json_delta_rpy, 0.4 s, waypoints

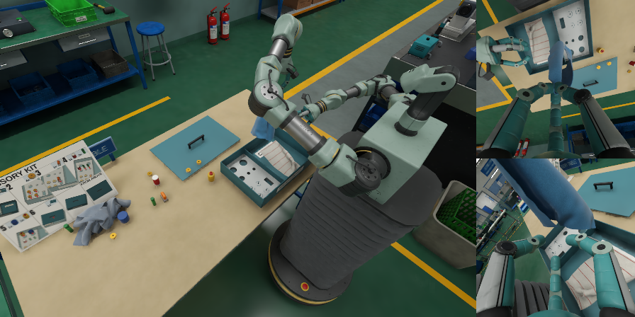R 435 -48 272, 30 89 -35, 22 -42 -88, 39, tips 0 -27 146, 24 14 147, -24 14 147. L 499 51 483, 0 0 -100, -20 98 0, 0, tips 0 4 148, 5 -6 147, -10 -5 148. Base. Camera 18 794 1062, 42 -48 -77, -70 -71 5

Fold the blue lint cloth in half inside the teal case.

{"right": {"position": {"x": -1.8, "y": 9.4, "z": 1.8}, "grip": 0.28, "thumb": {"thumb_x": 0.0, "thumb_y": -0.2, "thumb_z": 0.1}, "index": {"index_x": -0.2, "index_y": 0.3, "index_z": 0.0}, "middle": {"middle_x": -0.5, "middle_y": -0.5, "middle_z": 0.0}}, "left": {"position": {"x": 0.9, "y": -0.5, "z": -0.3}, "rotation": {"roll": 0.2, "pitch": -0.1, "yaw": 6.6}, "grip": 0.03, "thumb": {"thumb_x": 0.0, "thumb_y": -15.2, "thumb_z": -8.6}, "index": {"index_x": -13.4, "index_y": 11.3, "index_z": -9.7}, "middle": {"middle_x": 18.1, "middle_y": 10.4, "middle_z": -10.8}}}
